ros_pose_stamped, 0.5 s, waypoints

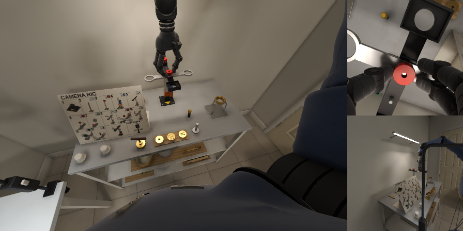R 677 -118 332, -1 -1 -100, -35 94 0, 34, tips 0 -29 176, 15 27 178, -15 28 178. Base. Camera 130 -21 659, 61 -13 -78, -22 -98 0
pose: {position: {x: 0.6771, y: -0.1185, z: 0.3320}, orientation: {x: 0.180, y: -0.984, z: 0.003, w: 0.004}}
gripper: {position: 0.0339}
thumb: {thumb_x: 0.0000, thumb_y: -0.0287, thumb_z: 0.1762}
index: {index_x: 0.0152, index_y: 0.0274, index_z: 0.1778}
middle: {middle_x: -0.0152, middle_y: 0.0278, middle_z: 0.1780}
base: {forward: 0.0000, left: 0.0000, turn_left: 0.000}

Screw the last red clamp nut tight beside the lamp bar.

pose: {position: {x: 0.6791, y: -0.1170, z: 0.3322}, orientation: {x: 0.615, y: -0.789, z: 0.003, w: 0.004}}
gripper: {position: 0.0340}
thumb: {thumb_x: 0.0000, thumb_y: -0.0289, thumb_z: 0.1762}
index: {index_x: 0.0152, index_y: 0.0278, index_z: 0.1773}
middle: {middle_x: -0.0152, middle_y: 0.0279, middle_z: 0.1779}
